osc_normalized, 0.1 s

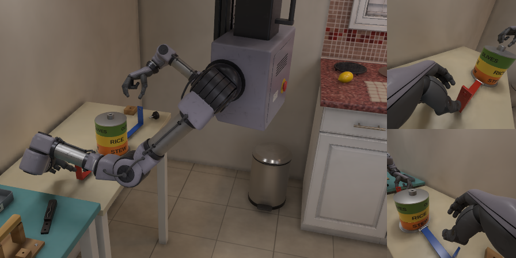R 597 -238 170, -8 50 -86, 86 47 19, 38, tips 15 20 124, 23 73 126, 5 73 125, -11 40 66, -27 38 59. L 589 215 71, -32 -64 -70, -90 44 0, 38, tips 15 -20 125, 23 -73 125, 5 -73 126, -11 -40 66, -27 -37 60. Base. Camera -355 1205 932, 37 -80 -48, -90 -43 2

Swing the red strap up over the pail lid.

[-0.030, -0.107, 0.000, 0.001, 0.036, -0.036, 0.21, 0.000, 0.000, 0.000, 0.000, 0.000, 0.000, 0.000, 0.000, 0.000, 0.000, 0.000, 0.000, 0.000, 0.000, 0.000, 0.007, -0.033, 0.043, 0.000, 0.000, 0.000, 0.20, 0.000, 0.000, 0.000, 0.000, 0.000, 0.000, 0.000, 0.000, 0.000, 0.000, 0.000, 0.000, 0.000, 0.000, 0.000, 0.000, 0.000, 0.000]
